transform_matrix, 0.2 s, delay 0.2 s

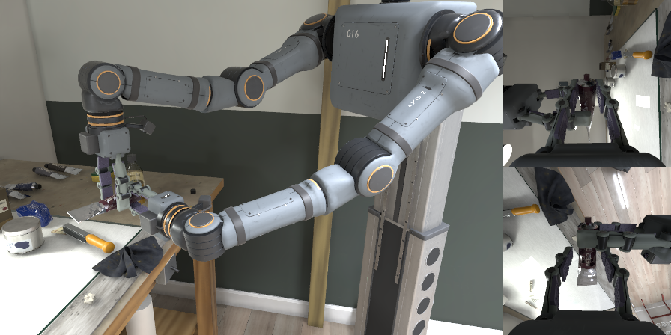R 677 -122 1154, 3 1 -100, -26 97 0, 52. L 640 -127 1143, 26 -97 0, -1 0 -100, 30. Camera 812 612 1484, -49 -79 -36, -85 53 0
right matrix: -0.966 -0.257 0.028 0.677 -0.257 0.966 0.005 -0.122 -0.028 -0.002 -1.000 1.154; gripper: 0.052
left matrix: -0.966 -0.005 0.259 0.640 -0.259 0.001 -0.966 -0.127 0.005 -1.000 -0.002 1.143; gripper: 0.030

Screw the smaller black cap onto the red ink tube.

right matrix: -0.964 -0.265 0.030 0.677 -0.265 0.964 0.013 -0.126 -0.032 0.005 -0.999 1.191
left matrix: -0.966 -0.003 0.260 0.640 -0.260 0.002 -0.966 -0.127 0.003 -1.000 -0.002 1.143; gripper: 0.028
